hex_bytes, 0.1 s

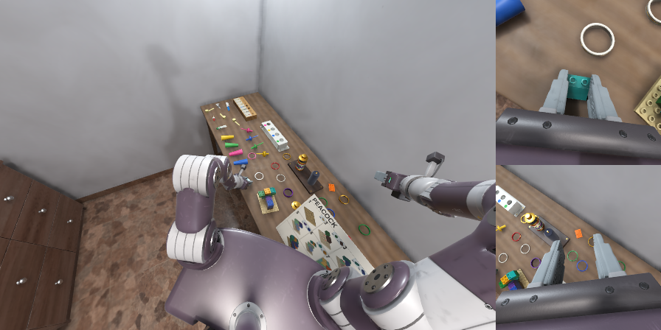R 481 486 306, 23 70 67, 94 0 -33, 43. L 1 882 531, 43 76 49, 74 1 -67, 31. Base. Camera 905, 0 80 60, 100 0 0

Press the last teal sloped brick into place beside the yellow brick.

8008008008008008008A2800800800800800800FFF800800800
